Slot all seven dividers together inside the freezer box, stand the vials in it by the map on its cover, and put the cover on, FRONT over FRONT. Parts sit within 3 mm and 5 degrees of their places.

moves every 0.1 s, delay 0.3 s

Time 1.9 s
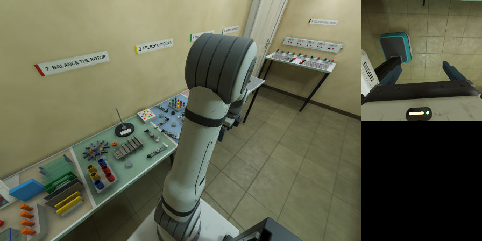C541 R557636373500600500564500577110e515524309

hold
B500500501
B500500505
B500500512
B500500520
B500500529
R499500500 B500500537
B500500545
B499499553
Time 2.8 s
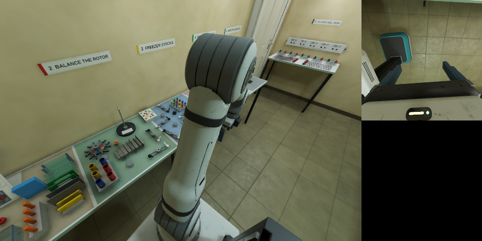C541 R557636373500600500564500577110e515524309

B499499561
R500500501 B500499568
B501499575
B500498582
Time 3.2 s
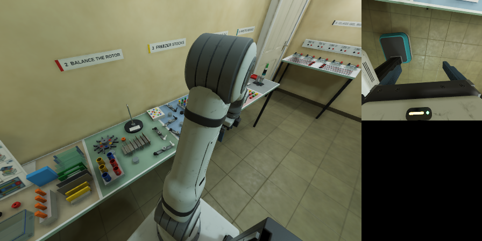C541 R557636373500600500564500577110e515524309

B499498589
R500500500 B500498594
B501498599
B500496604
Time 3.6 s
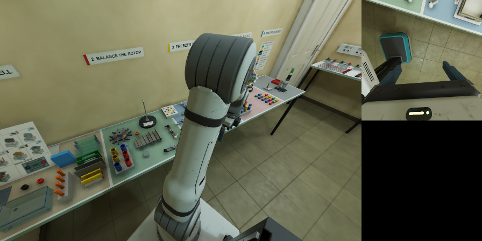C541 R557636374500600500564500577110e516524309

B499495607
B501497612
B500495617
R500500500500499500500 B498492616
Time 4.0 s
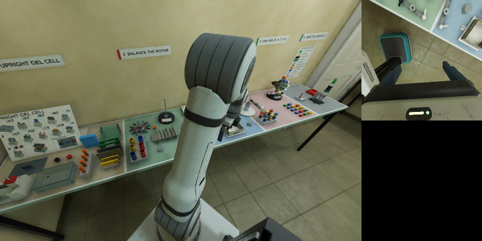C541 R556636374500600500564500577110e515524309

B499495614
B500497618
B496491616
B497493612
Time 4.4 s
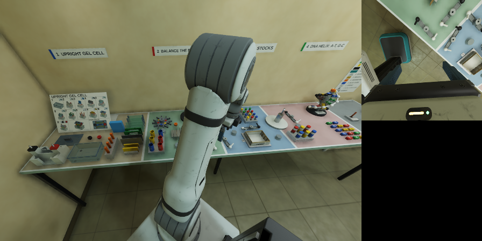C541 R556636374499600500563501577110e514524309

B500499606
B500495611
B499492611
B503497607
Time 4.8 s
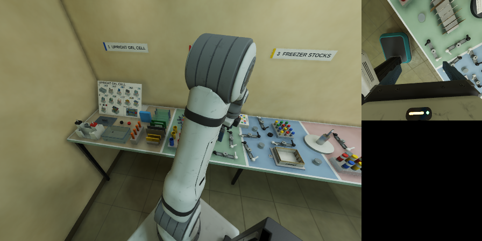C541 R556636374499600500563501578110e515524309

B502496612
B500490607
B503495602
B505497602
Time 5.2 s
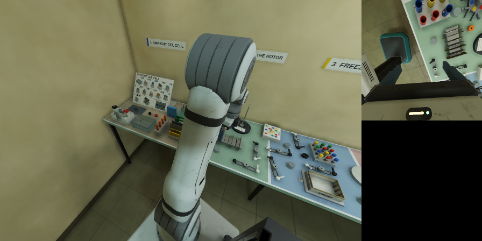C541 R557635374500600500563500578110e518524309

B502491599
B502491599
B503496593
B502493593
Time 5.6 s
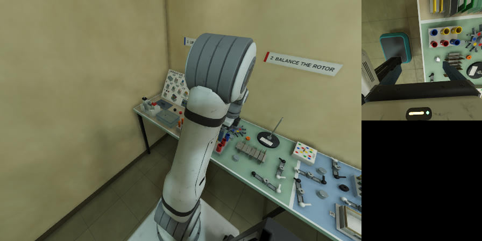C541 R558635374501600500563499577110e519524309

B499489589
B502494580
B501493579
B498489571
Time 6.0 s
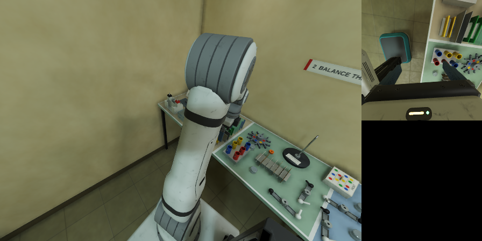C541 R557635374500600500563500577110e515524309

B499491564
R500500499500501500500 B500493560
B498491554
B498491550
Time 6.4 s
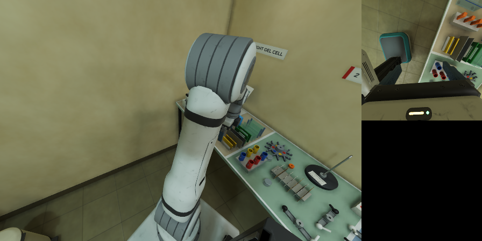C541 R556636374499600500563501577110e513524309

B499492542
B499491538
B498490532
B497491525
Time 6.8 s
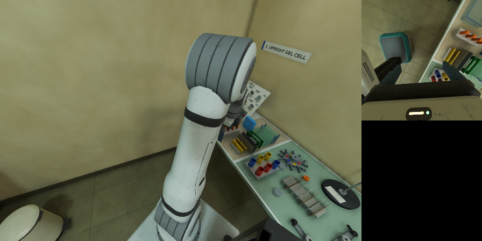C541 R556636374500600500564500577110e514524309

R500500500 B498491517
hold
R502500500
hold
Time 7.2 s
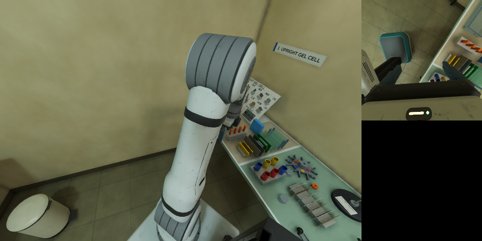C541 R557636374500600500564500577110e515524309

hold
R500500500
hold
hold
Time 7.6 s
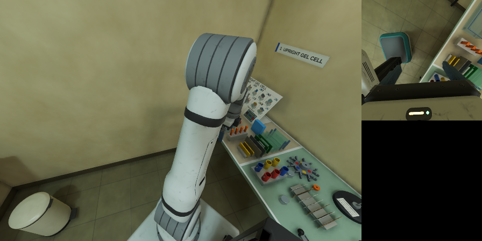C541 R557635374500600500564500577110e515524309

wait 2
B500500500
B497500498
B492500496
B486500492
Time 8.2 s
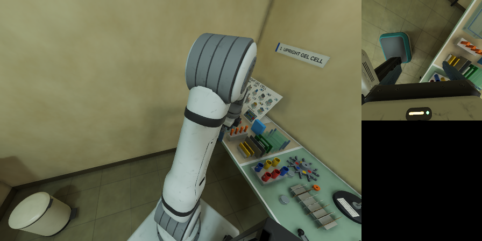C541 R557636373500600500564500577110e515524309

B482500486
B477501480
B472501473
B468502466
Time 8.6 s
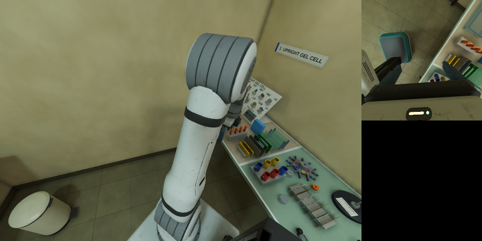C541 R557636373500600500564500577110e515524309

R502500499 B465502460
R501500500 B461503455
B457504452
B453505450
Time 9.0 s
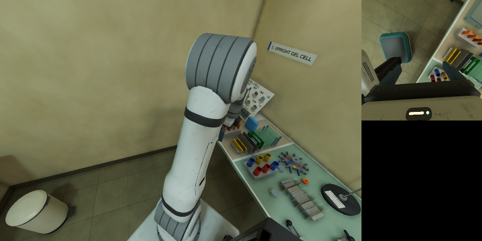C541 R557635374500600500564500577110e515524309

B451505450
B448506450
B445507451
B443507452
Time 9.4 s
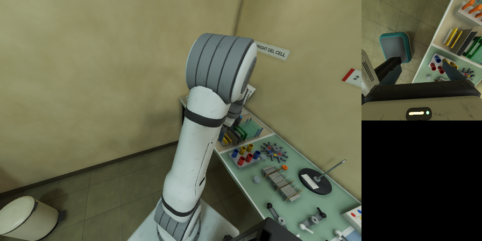C541 R557635373500600500564500577110e515524309

B442508453
B441508456
B440508460
B440508464
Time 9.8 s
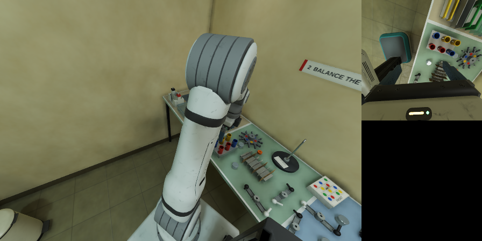C541 R557635373500600500564500577110e518524307

B441508467
B441508470
B443508473
B445508473
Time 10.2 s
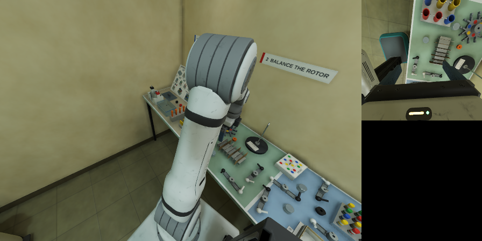C541 R557635373500600500564500577110e515524309

R499500500 B447508472
B448509473
B451509475
B454509477
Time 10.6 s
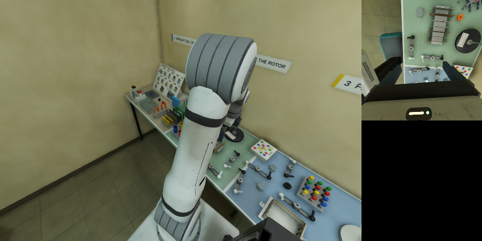C541 R557635373500600500564500577110e515524309

B458509480
B461509483
B465509486
B468510489
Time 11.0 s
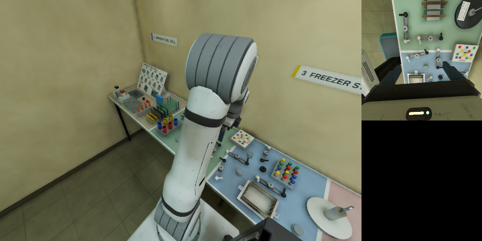C541 R557635373500600500564500577110e515524309

B473510492
R499500501 B477510495
B482510498
B486511502
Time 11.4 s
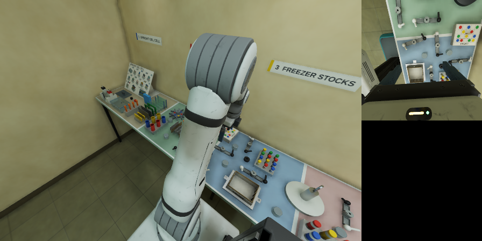C541 R557635373500600500564500577110e515524309

B491511504
hold
R500500500
hold
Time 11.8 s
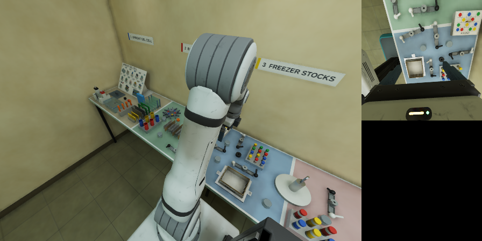C541 R557635374500600500564500577110e514524309

hold
hold
R495503505500504500460 B500500500
R490507511500508500460
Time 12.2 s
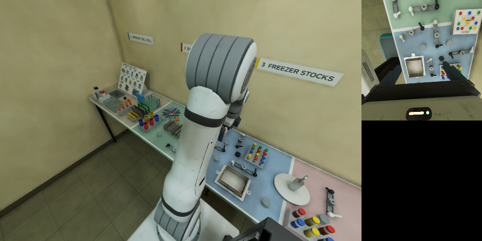C541 R557635373500600500564500577110e515524309

R483512519500513500460
R479515523500517500500
R476517526500519500460
R475518526500520500460
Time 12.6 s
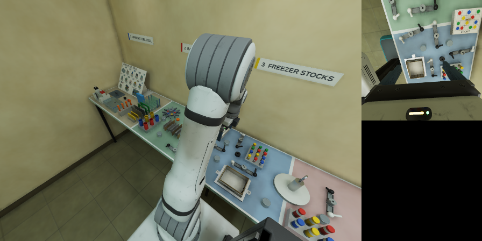C541 R555637375500600500568500574109e515524311

R476518526500520500460
R476517526501520500460
R476517526501519500460
R476517526500519501460
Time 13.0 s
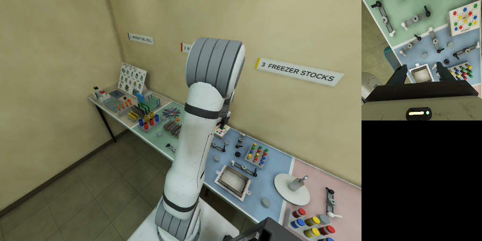C541 R546643385500600499584500555073e514527319

R476517526500520501466
R476517526500520500500
R475517526501520500500
R475517526501519500500
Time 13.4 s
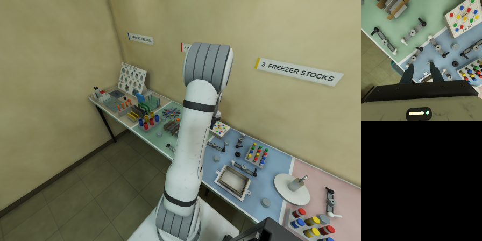C541 R537650395500600500595500530037e513531328

R476517526500520500500
R476517526500520500500
R476517526500520500500
R476517526501519501500
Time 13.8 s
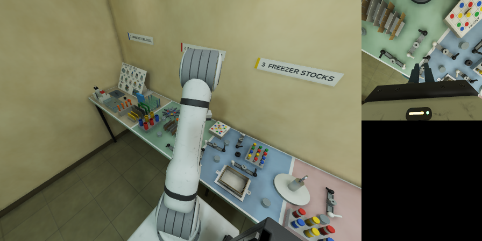C541 R527657406500600500600500503012e510536337

R476517525501519501500
R476518525500519500500
R476519526500520500500
R476520526500520500500
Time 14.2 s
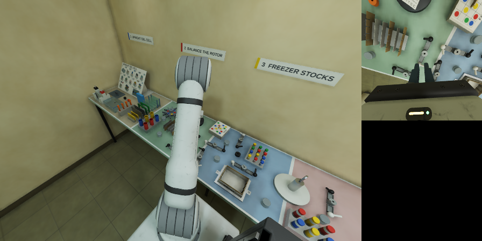C541 R517664416500600500597500476012e507543347

R478523524501518500500
R481525521501515500500
R488523514501510500500
R495517506
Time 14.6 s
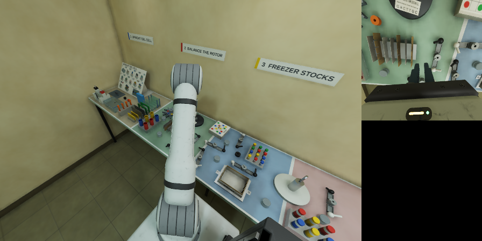C541 R507672426500600499587500450012e502552356

R499509501
hold
hold
hold
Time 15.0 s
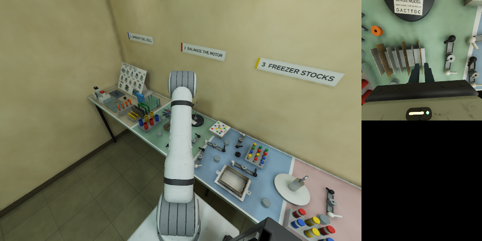C541 R502681432500600500578500438012e500559362

hold
hold
R500506500
R499512500
R499518500
